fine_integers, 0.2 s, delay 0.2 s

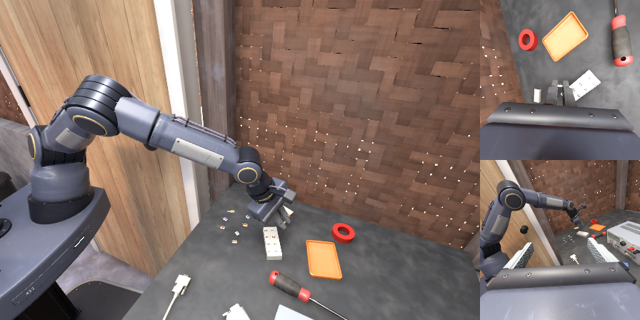R 401 -185 297, 33 94 -13, 90 -35 -24, 110. L 703 242 84, 44 17 -88, -46 -80 -39, 9. Camera 710 -239 595, -22 80 -55, 96 26 0
40083,-18534,29675,-16454,-8814,-12031,11000,70323,24168,8396,-26680,8036,-5529,950

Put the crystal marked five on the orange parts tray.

40086,-18551,29673,-16453,-8826,-12038,11000,73137,23211,8510,-22039,14448,-4378,874
